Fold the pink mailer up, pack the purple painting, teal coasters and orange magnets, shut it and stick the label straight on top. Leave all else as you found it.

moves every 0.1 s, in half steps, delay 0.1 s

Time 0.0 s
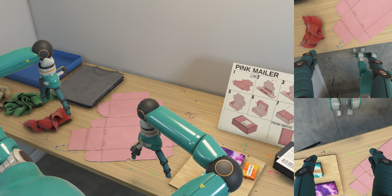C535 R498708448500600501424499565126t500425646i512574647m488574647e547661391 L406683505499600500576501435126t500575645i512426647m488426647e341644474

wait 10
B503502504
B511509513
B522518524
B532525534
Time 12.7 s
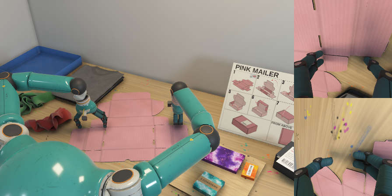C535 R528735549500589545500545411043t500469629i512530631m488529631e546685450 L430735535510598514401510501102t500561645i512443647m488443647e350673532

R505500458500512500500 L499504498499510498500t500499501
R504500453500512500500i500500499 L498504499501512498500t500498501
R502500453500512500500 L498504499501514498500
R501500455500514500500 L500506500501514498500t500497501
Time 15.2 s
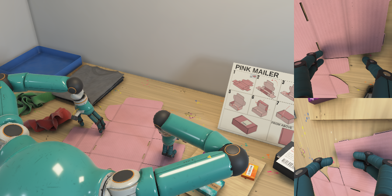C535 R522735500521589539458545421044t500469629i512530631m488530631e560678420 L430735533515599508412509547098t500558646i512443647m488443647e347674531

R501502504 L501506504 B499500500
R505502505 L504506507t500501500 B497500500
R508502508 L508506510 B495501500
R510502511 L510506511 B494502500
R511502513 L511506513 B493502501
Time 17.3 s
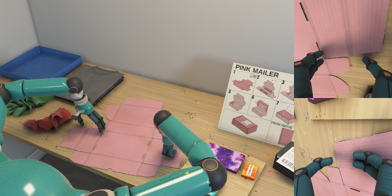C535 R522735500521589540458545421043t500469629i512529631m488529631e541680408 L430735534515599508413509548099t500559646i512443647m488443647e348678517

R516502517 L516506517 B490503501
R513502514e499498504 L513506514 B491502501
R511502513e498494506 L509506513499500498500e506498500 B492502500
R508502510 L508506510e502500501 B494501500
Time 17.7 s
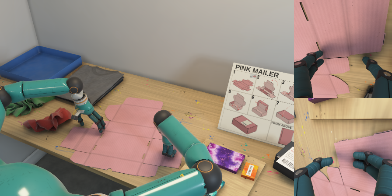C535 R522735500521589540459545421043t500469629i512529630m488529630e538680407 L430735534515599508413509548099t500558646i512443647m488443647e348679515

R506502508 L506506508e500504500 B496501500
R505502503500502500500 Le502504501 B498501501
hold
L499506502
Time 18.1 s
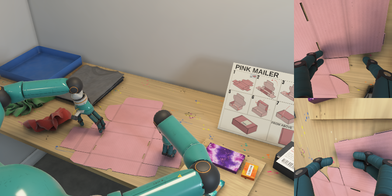C535 R522735500521589540458545421044t500469629i512530630m488530630e537680406 L429734534515599508413510548099t500559646i512443647m488443647e348678513

hold
R499502502
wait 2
R502490509500498500500 L500500500500500500500
R506482518
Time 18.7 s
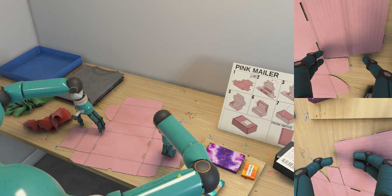C535 R522735500521590539458544421044t500469629i512530630m488530630e536680407 L429735534515599508412510547099t500559646i512443647m488443647e348678513

R511480536500492500500
R515488554500486500500 L499500502
R519494569502482501500
R521498576502482501500 Lt500499500
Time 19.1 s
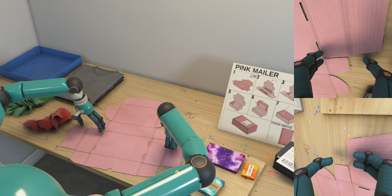C535 R525731512517590541466544417044t500469629i512530630m488530631e533680414 L429734534515599508412510547100t500559646i512443647m488443647e348678513

R521502570502482501500
R516506556502484499500
R511514536502490499500
R506518518
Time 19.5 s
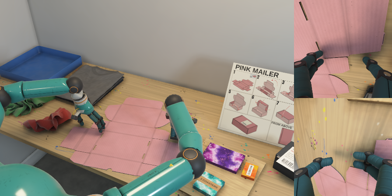C535 R529733524513589543475545414044t500469629i512530630m488530631e528683423 L429734534515599508412509547099t500559646i512443647m488443647e348678513

R502522507
R502520501
R501514498500500500500
hold
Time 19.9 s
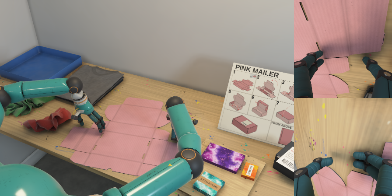C535 R529735525512589544475545414043t500469629i512529630m488529630e528685424 L429734534515599508412510547099t500559646i512443647m488443647e348678513

hold
R499510489 L505504505500478500500
R495510478i500501501 L508506510498458499500
R494510469500502500500 L504506501498470499500
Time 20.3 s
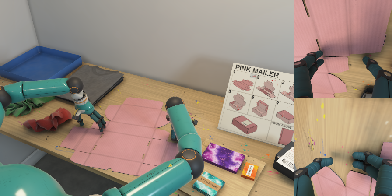C535 R529735523512589544475545414042t500469629i512528630m488528630e528685423 L430735535514599510408510538099t500559646i512443647m488443647e348678513

R492510467500504500500m500502501e518494472 L499506489500492500500
R493508463501508498500i500503501e518492472 L499506489501506498500
R494508461501510498500i500504501m500503501e517490467 L499506496499510498500t500499500
R492508459500512500500m500504501e517496467 L501506498498510499500
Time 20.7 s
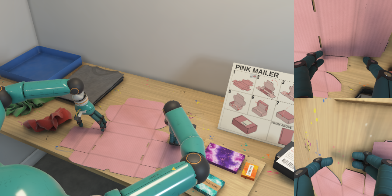C535 R527736517514589543472545415041t500469630i512527630m488527630e531683418 L430735534514598511406510533100t500559645i512443647m488443647e349678513

R491508456500512500500i500504501m500504501e515496467 L500506500498512499500e498500501
R489508454500514500500i500504501m500504501e515494467 L500506500498514499500
R489508456500514500500m500505501 L499506502499514498500
R488508458500512500500m500504501 L498506499499512498500
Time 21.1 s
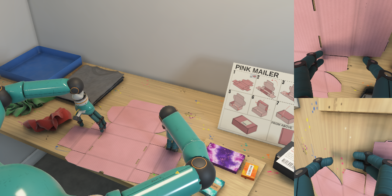C535 R525736508518589542464545418043t500469629i512529631m488529631e535681411 L430735534514599509409509541099t500559645i512443647m488443647e349678513

R489508462500510500500 L499506502499512498500
R491508471500508500500 L501506502499510498500
R493508480501506498500i500503501 L500506500501506498500
R495508486501504498500 L499506502501504498500t500499501
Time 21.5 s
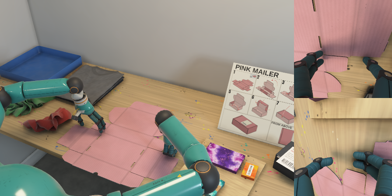C535 R523736501520589541459545421043t500469629i512530631m488530631e536680407 L430735533515599508412510547099t500559645i512443647m488443647e348678513

hold
Lt500499501
hold
R501506498 L504504501
R495494497 L510492501496500499500
R483480494498500499500 L525478500496500501500t500499500
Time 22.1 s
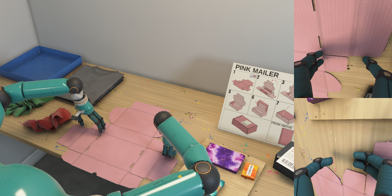C535 R523736500521589540458545421044t500469629i512530631m488530631e537680406 L430735533515599508413509548099t500559646i512443647m488443647e348678513

R454474480498500501500i500500499 L553472493495502505500
R423478461497500503500i500498499m500498499 L583476483491502510500
R402488447495502503500 L608486475488500513500t500501500e635490488
R393494443495500503500e492486516 L621492472488500515500e655492470
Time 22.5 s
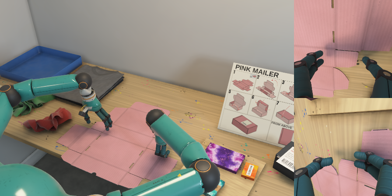C535 R513731495520590539458544421046t500469629i512531631m488532631e536678406 L440730532511599503413508548098t500558646i512443647m488443647e362677514

R396496446495500503500 L608496473490500514500e649496459
R404492450495500503500m500499500 L598496474491500512500
R404498450493500502500 L582508478493500511500
R396496446493500504500 L570518479496500507500
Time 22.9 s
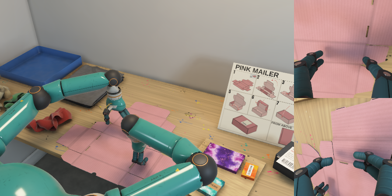C535 R491730483519592536457540419044t500469630i512530631m488530631e534675410 L464728526500600494412503547099t500559646i512443647m488443647e394676505

R391496444495500505500 L552524483
R389500444495500503500 L530530489
R397508450 L514530495500500500500
R414518459500500500500 L504528501
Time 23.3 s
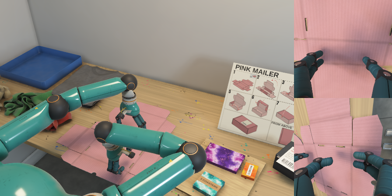C535 R468730471517593532456536418044t500469629i512530631m488530631e527675423 L475733522497600492412501547099t500559646i512443647m488443647e410679494

R432528468504500499500 L502522501
R454534480509500496500e456516548 Lt500499500
R473536491515500491500e465516540
R490536497520500489500e471514532 Lt500498500
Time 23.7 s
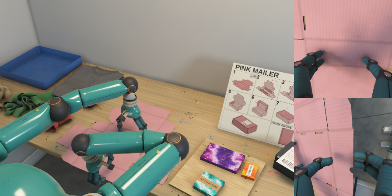C535 R453735463519592535457540419044t500469629i512530631m488530631e517678436 L476735522497600492412501547100t500560645i512443647m488443646e411681493

R499528504519500492500e477502519 Lm500498501
R505514512e491486504 Lt500497500
R513504520e509484490
R521502530500500500500e517490484
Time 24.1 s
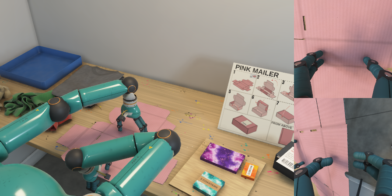C535 R452740464524586546459552425044t500469629i512530631m488530631e512678441 L476735522497600492412501547100t500560645i512443647m488443646e411681494

R519502532e514498487 Lt500497501m500498501
R509502519 L499520502
Lt500496501
hold
